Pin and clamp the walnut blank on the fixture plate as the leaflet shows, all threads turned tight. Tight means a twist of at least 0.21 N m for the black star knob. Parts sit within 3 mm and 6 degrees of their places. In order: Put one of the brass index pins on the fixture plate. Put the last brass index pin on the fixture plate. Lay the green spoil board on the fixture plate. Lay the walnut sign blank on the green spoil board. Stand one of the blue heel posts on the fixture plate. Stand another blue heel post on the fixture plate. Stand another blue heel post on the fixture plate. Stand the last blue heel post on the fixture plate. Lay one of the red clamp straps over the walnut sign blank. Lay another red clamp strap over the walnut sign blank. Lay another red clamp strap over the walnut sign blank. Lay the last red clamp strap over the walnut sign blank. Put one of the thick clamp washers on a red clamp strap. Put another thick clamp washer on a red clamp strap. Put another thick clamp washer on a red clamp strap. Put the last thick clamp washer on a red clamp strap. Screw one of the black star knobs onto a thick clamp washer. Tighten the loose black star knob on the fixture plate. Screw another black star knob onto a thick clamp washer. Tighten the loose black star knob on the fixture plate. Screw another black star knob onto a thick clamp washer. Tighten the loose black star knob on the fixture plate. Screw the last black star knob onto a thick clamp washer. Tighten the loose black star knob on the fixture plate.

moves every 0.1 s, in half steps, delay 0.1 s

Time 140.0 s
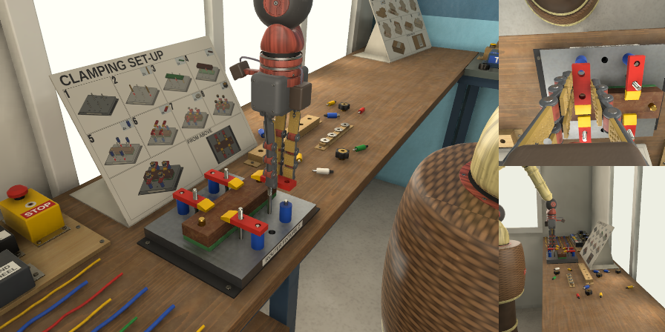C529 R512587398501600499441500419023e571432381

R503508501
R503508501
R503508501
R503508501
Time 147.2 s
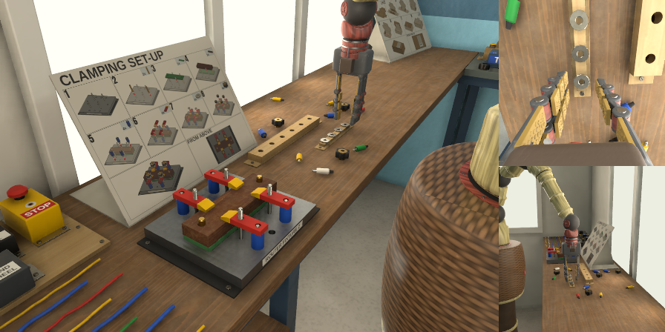C529 R567605509500600500419500558038e584456442

R501502497
hold
hold
R499496498500502500474
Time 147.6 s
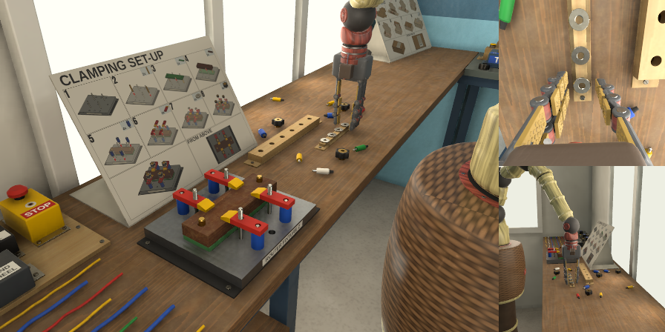C529 R567607509500600500419500558038e584457443

hold
R498498496
R500498496
hold
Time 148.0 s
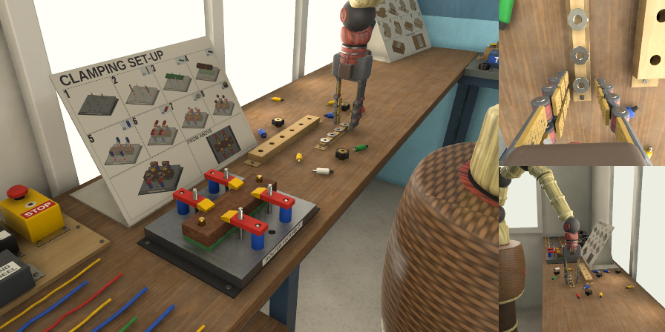C529 R567608509500600500419500559034e584457443

hold
hold
hold
hold
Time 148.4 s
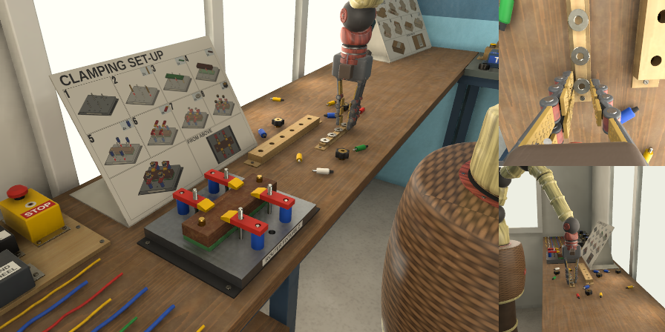C529 R567608509500600500419500559022e584457443

hold
hold
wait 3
R501494497
hold
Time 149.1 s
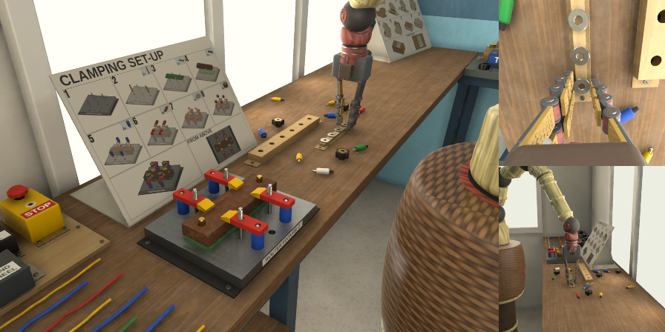C529 R567608509500600500419500559022e584457443

hold
hold
R501492497
R500482496
R498460492
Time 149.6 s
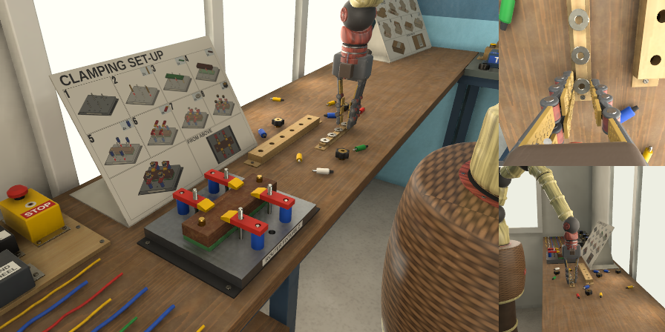C529 R567606509500600500419500559022e584456443

R493438485
R481420465
R467414438
R454424415
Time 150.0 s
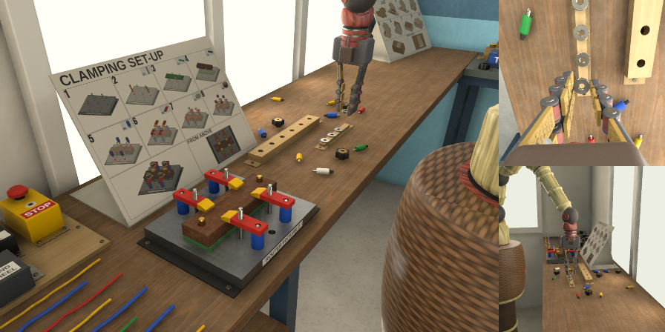C529 R563591502500600501419500559022e584446431

R445440400498498501500
R441460391
R439472387
R438482385
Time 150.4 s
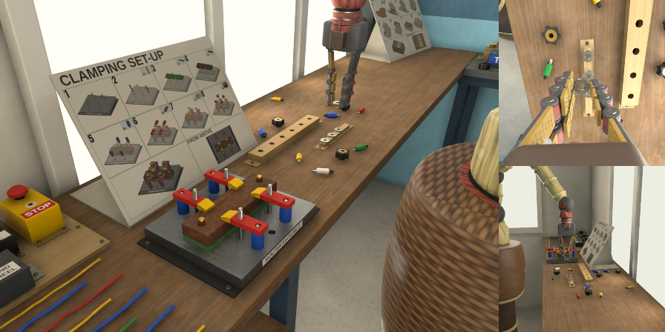C529 R553582483500600501419500558022e583438417

R438488385
R437492384
R437496384
R437498384
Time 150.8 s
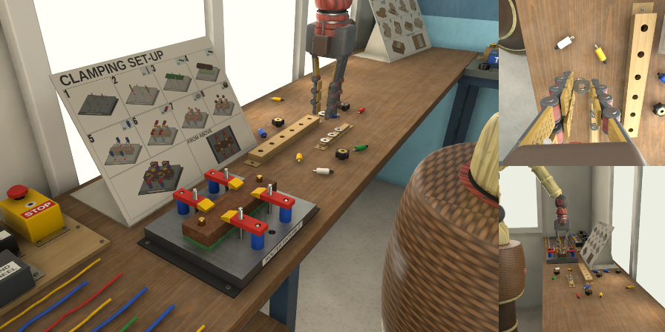C529 R540580459501600501419500558022e581433402

R438500385
R438500385
R439500383
R437498384
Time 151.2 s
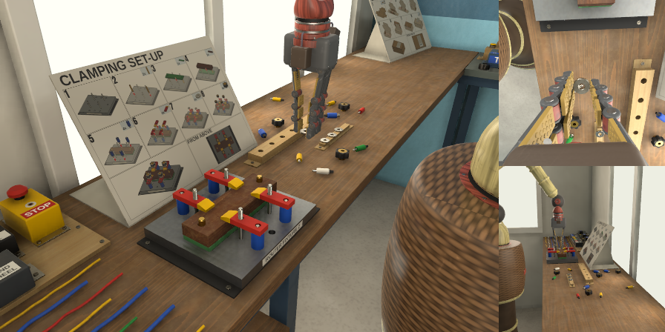C529 R526580431501600502419500558022e579430389

R438498385
R441500391
R447504399
R456514419495500504500
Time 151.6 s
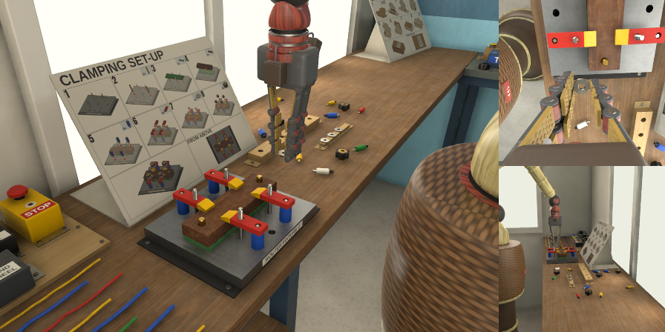C529 R514581408501600502419500558022e575430382

R470522444
R486520469
R497512488498500501500
R502504499
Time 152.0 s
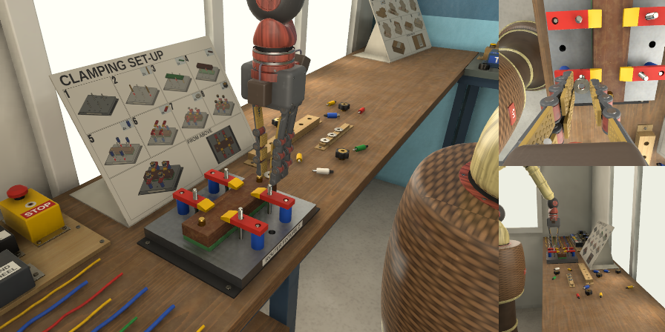C529 R509585400500600500419500558022e571432381

R503500501
hold
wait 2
R503498501
R505498502
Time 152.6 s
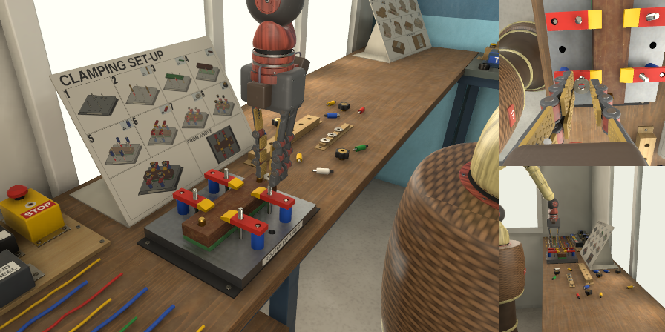C529 R509585400500600500419500558022e570432381

R505498502
hold
hold
R503498501
R503502501
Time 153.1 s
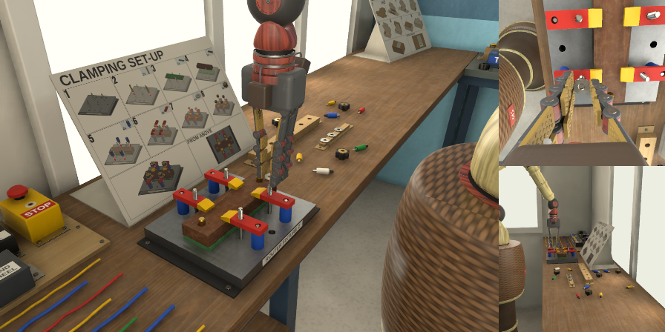C529 R510586400500600500419500558022e570432381

R503506501499500498500
R503508501
R503508501
R503508501
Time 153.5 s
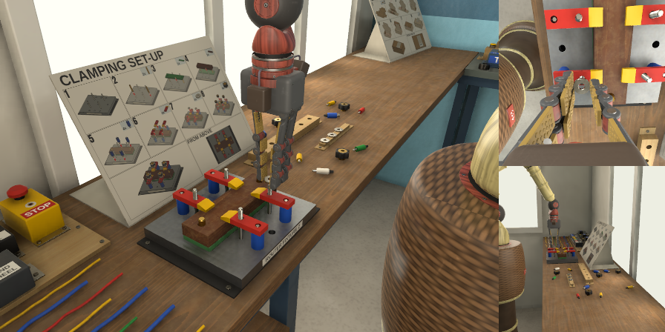C529 R509588400501600500419501558022e568433382

R502508499
R502508499
R502508499
R503508501
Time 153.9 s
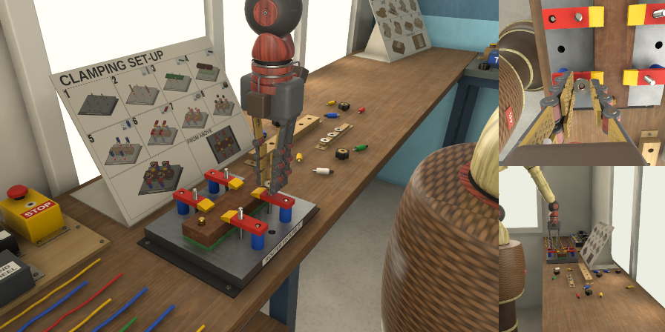C529 R509590400501600500419501558022e566434383

R504510500
R504510500
R504508500
R503508501
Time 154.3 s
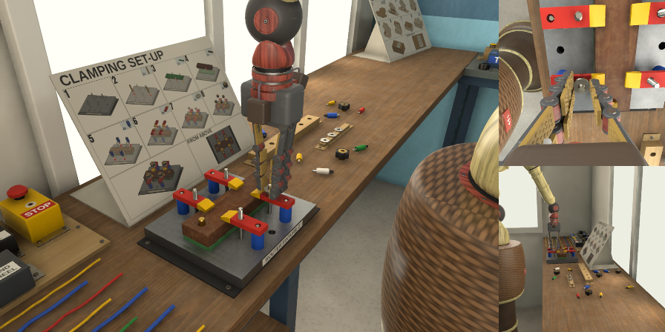C529 R510593400501600500419501558022e564436383

R503506501
hold
R503498501
hold
